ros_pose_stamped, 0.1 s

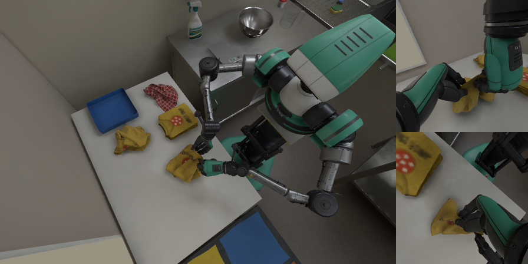R 521 -122 963, 71 -3 -70, -70 3 -71, 0, tips 20 39 125, 20 54 126, 6 48 125, -12 47 122, -28 49 109. L 529 -46 963, 13 -60 -79, -90 26 -35, 1, tips 14 -36 125, 22 -53 126, 1 -51 127, -12 -47 122, -28 -49 109. Base. Camera 743 164 1916, -28 -34 -90, -83 55 5
right_pose: {position: {x: 0.5208, y: -0.1217, z: 0.9631}, orientation: {x: -0.639, y: 0.665, z: -0.280, w: 0.266}}
right_gripper: {position: 0.0000}
right_thumb: {thumb_x: 0.0196, thumb_y: 0.0390, thumb_z: 0.1250}
right_index: {index_x: 0.0202, index_y: 0.0536, index_z: 0.1265}
right_middle: {middle_x: 0.0058, middle_y: 0.0482, middle_z: 0.1249}
right_ring: {ring_x: -0.0123, ring_y: 0.0470, ring_z: 0.1215}
right_little: {little_x: -0.0275, little_y: 0.0489, little_z: 0.1093}
left_pose: {position: {x: 0.5286, y: -0.0456, z: 0.9635}, orientation: {x: 0.527, y: -0.785, z: 0.302, w: 0.118}}
left_gripper: {position: 0.0012}
left_thumb: {thumb_x: 0.0135, thumb_y: -0.0356, thumb_z: 0.1250}
left_index: {index_x: 0.0223, index_y: -0.0525, index_z: 0.1262}
left_middle: {middle_x: 0.0011, middle_y: -0.0511, middle_z: 0.1272}
left_ring: {ring_x: -0.0123, ring_y: -0.0465, ring_z: 0.1220}
left_little: {little_x: -0.0280, little_y: -0.0494, little_z: 0.1088}
base: {forward: 0.0000, left: 0.0000, turn_left: 0.000}

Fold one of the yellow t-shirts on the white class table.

right_pose: {position: {x: 0.4982, y: -0.1208, z: 0.9441}, orientation: {x: -0.637, y: 0.664, z: -0.284, w: 0.271}}
right_thumb: {thumb_x: 0.0191, thumb_y: 0.0737, thumb_z: 0.1073}
right_index: {index_x: 0.0193, index_y: 0.0318, index_z: 0.1170}
right_middle: {middle_x: 0.0049, middle_y: 0.0401, middle_z: 0.1208}
right_ring: {ring_x: -0.0125, ring_y: 0.0472, ring_z: 0.1212}
right_little: {little_x: -0.0274, little_y: 0.0491, little_z: 0.1092}
left_pose: {position: {x: 0.5064, y: -0.0443, z: 0.9445}, orientation: {x: 0.526, y: -0.785, z: 0.305, w: 0.117}}
left_gripper: {position: 0.0000}
left_thumb: {thumb_x: 0.0190, thumb_y: -0.0721, thumb_z: 0.1073}
left_index: {index_x: 0.0190, index_y: -0.0326, index_z: 0.1170}
left_middle: {middle_x: 0.0048, middle_y: -0.0384, middle_z: 0.1206}
left_little: {little_x: -0.0279, little_y: -0.0493, little_z: 0.1087}
